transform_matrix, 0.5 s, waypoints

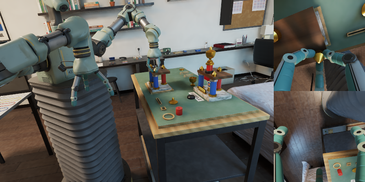R 354 -147 233, 0 0 -100, 0 100 0, 142, tips 0 -82 147, 71 41 147, -71 41 147. L 350 423 177, 0 0 -100, 78 -62 0, 20, tips 0 17 146, 16 -10 146, -16 -9 146. Base. Camera 845 -537 463, -53 76 -37, 84 53 -10
right matrix: -1.000 0.002 -0.003 0.354 0.002 1.000 0.001 -0.147 0.003 0.001 -1.000 0.233; gripper: 0.142; thumb: 0.000 -0.082 0.147; index: 0.071 0.041 0.147; middle: -0.071 0.041 0.147
left matrix: 0.624 0.782 -0.002 0.350 0.782 -0.624 -0.001 0.423 -0.002 -0.001 -1.000 0.177; gripper: 0.020; thumb: 0.000 0.017 0.146; index: 0.016 -0.010 0.146; middle: -0.016 -0.009 0.146
base: 0.000 0.000 0.000

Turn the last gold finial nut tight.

right matrix: -1.000 0.002 -0.002 0.355 0.002 1.000 0.001 -0.147 0.002 0.001 -1.000 0.233
left matrix: 0.948 -0.319 0.001 0.349 -0.319 -0.948 0.001 0.424 0.000 -0.001 -1.000 0.179; gripper: 0.005; thumb: 0.000 0.000 0.137; index: -0.002 0.004 0.135; middle: 0.007 0.002 0.133
